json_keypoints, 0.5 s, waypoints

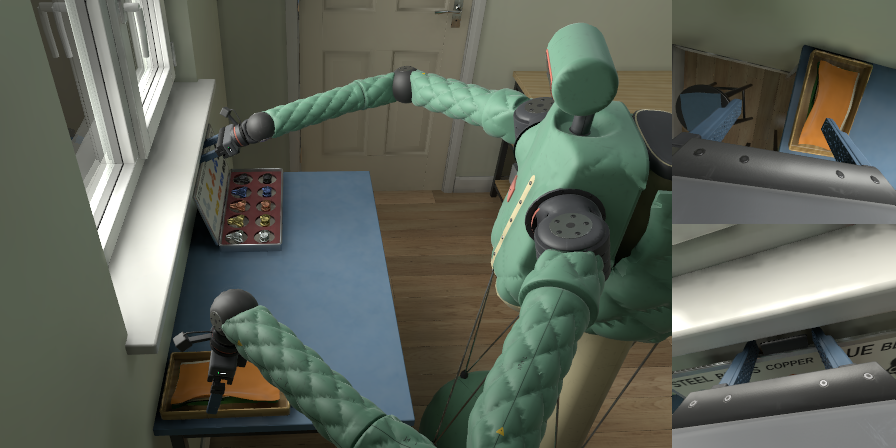R 1041 -327 228, 89 18 -42, 20 -98 0, 73. L 748 475 213, 26 5 -97, 20 -98 0, 110. Base. Camera 427 1175 1217, 10 -77 -63, -99 -14 2
{"right": {"points": [934.5, -349.1, 277.8, 1031.8, -281.6, 227.5, 1050.6, -372.7, 227.5]}, "left": {"points": [717.3, 469.3, 328.3, 761.0, 411.4, 212.7, 735.5, 538.9, 212.4]}, "base": [0.0, 0.0, 0.000]}

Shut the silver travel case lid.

{"right": {"points": [935.0, -348.7, 278.1, 1033.2, -285.1, 227.8, 1050.3, -368.3, 227.8]}, "left": {"points": [717.5, 469.1, 328.3, 761.1, 411.2, 212.6, 735.6, 538.7, 212.3]}}
